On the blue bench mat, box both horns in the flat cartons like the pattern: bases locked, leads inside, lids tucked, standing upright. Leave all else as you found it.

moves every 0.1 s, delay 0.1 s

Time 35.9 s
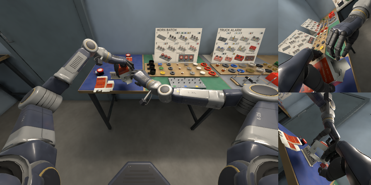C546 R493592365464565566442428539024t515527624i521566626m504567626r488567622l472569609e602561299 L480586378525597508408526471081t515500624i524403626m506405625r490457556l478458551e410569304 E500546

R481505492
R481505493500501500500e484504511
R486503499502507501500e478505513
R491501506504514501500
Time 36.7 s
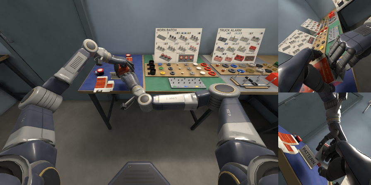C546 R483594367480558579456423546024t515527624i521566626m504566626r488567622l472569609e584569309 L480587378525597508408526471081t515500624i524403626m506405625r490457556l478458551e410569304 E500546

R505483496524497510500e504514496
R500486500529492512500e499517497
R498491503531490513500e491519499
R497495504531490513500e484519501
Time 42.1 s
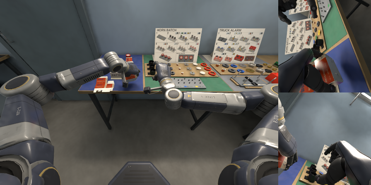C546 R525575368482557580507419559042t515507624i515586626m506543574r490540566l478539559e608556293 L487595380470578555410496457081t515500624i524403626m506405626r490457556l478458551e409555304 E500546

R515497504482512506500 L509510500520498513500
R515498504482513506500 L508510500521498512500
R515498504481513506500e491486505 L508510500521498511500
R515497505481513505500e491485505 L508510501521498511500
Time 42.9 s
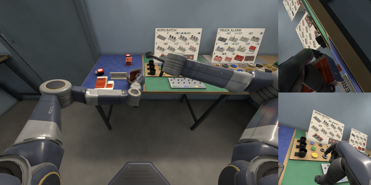C546 R539575371494591541546466582046t515505625i515588626m506543575r490540566l479539560e602545296 L493602382448517584415497448081t515500624i524403626m506405626r490457556l478458551e423565311 E500546

R509505512480514502500e475495517 L504511500515500503500
R507506512481514501500 L501512500508500501500
R506506512482513500500 L500511499
R505505509486511499500 L499508499
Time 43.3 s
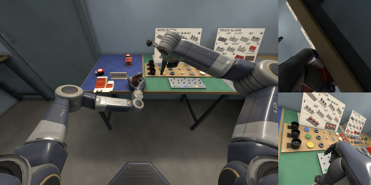C546 R543578376497599513564492577046t515505625i515588626m506543575r490540566l479539559e593543303 L495607382447501585415503447081t515500624i524403626m506405626r490457556l478458551e429573312 E500546

R503503506490508498500 L499506499
R502501503495504498500 L500503499
hold
R500499499 L500501499500501500500t503486501i500507502m500507500
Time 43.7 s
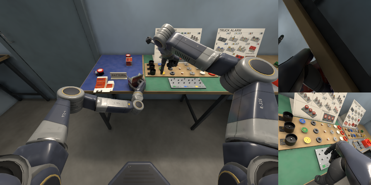C546 R544579378499600500571501571046t515505625i515588626m506543575r490540566l479539559e584542307 L495609382447500585415503447081t513500624i524403626m505405626r490457556l478458551e430575312 E500546

hold
hold
Lt500501501i500499500m500494500
Lt500505500i501493498
Lt499507499m501493499
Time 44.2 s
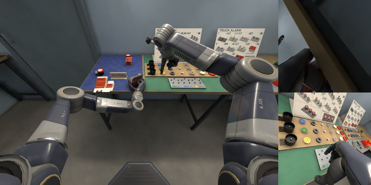C546 R544579378500600500571500571046t515505625i515588626m506543575r490540566l479539560e584542307 L495609382448500585415503448084t513502624i524400626m505405626r490457556l478458551e430575312 E500546

Lt498510498i502494498m501493499
Lt498511497i502494498m500493499
Lt499508498i500494498m499493499
Lt500507497i498496498m499493498
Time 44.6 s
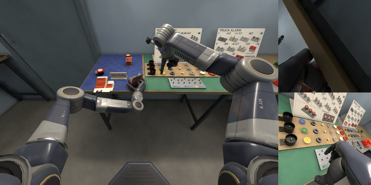C546 R544579378500600500571500571046t515505625i515588626m506543575r490540566l479539559e584542307 L495609382448501585415503448096t511511623i525393624m506396625r490457556l478458551e430575312 E500546

Lt501506498i497497499m499493499
Lt500506497i498494497m499495499
Lt500503499m499497500
Li499496498m499497500
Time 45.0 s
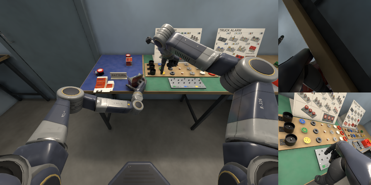C546 R544579378500600500571500571046t515505625i515588626m506543575r490540566l479539559e584542307 L495609382448500585415503448096t511521619i523387621m505387623r490457556l478458551e430575312 E500546

hold
Lm500497500
Lm500497500
L499499499
Lm500498500
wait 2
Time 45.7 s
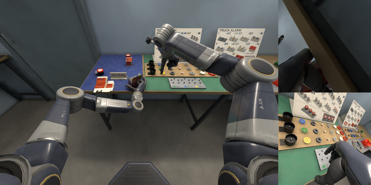C546 R544579378500600500571500571046t515505625i515588626m506543575r490540566l479539559e584542307 L495609382448500585415503448096t511522619i522383619m504381623r490457556l478458551e429575312 E500546

L503498494e506498502
L507496487
L513493478
L516490471499500500500
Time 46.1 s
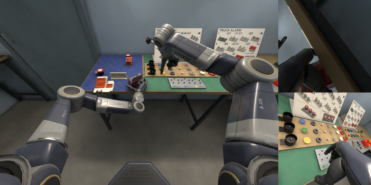C546 R544579378500600500571500571046t515505625i515588626m506543575r490540566l479539560e584542307 L497608379448500585415503448096t511522619i522383619m504380623r490457556l478458551e430574312 E500546

L512482469494500497500
L504473471489500493500e492489500
L494466477485502490500e479480497
L488461481482504488500
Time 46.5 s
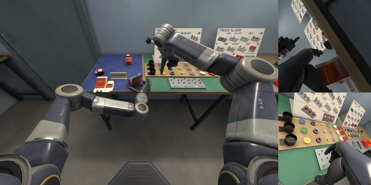C546 R544579378500600500571500571046t515505625i515588626m506543575r490540566l479539559e584542307 L501599366449514585414503449096t511522619i522383619m504380623r490457556l478458551e430573312 E500546

L485460483480505487500
L483462483480506487500
R499499501 L476470486480506488500
R498499502e497501501 L467480490479505489500e454489471
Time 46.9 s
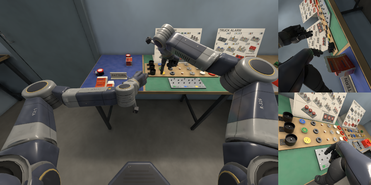C546 R544579378500600500571500571046t515505625i515588626m506543575r490540566l479539559e584542307 L494584358463548579411505455096t511522619i522383619m504380623r490457556l478458551e415564307 E500546

R495500505500501500500e490498504 L461488492477504488500e455493467
R494500507 L458491493476503488500
R492499510500501500500 L457492495476502489500
R491499512 L457492495475501489500
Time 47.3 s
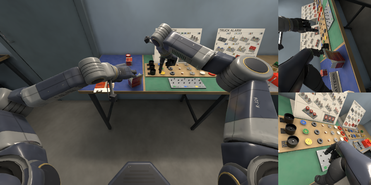C546 R543579380500600500571500570046t515505625i515588626m506543575r490540566l479539559e581542308 L480580355476574563409505459096t511522619i522383619m504380623r490457556l478458551e396561293 E500546

R490500514500501500500 L457493495474500488500
R490500515 L458494495473499488500
R489499514500501500500 L458494495472498489500e495501493
R490499512 L458494495472498489500e497498496
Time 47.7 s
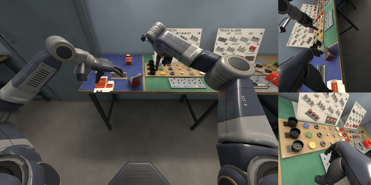C546 R538580388500600499573501569046t515505625i515588626m506543575r490540566l479539559e572542311 L460577351494597525410505457096t511522619i522383619m504380623r490457556l478458551e388564284 E500546

R493499510501501500500 L458494495472497488500e500499500
R495499508 L458496496471496488500e503498504
R496499505 L462497496473495489500e504496506
R497500503500501500500 L470498496477495490500e504496506
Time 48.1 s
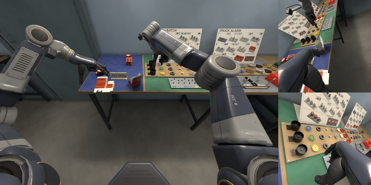C546 R535580392500600500573501568046t515505625i515588626m506543575r490540566l479539560e564543313 L443575348510599488412503452096t511522619i522383619m504380623r490457556l478458551e388564283 E500546

L483498497487497495500e503497504
L496499498496499499500
hold
hold
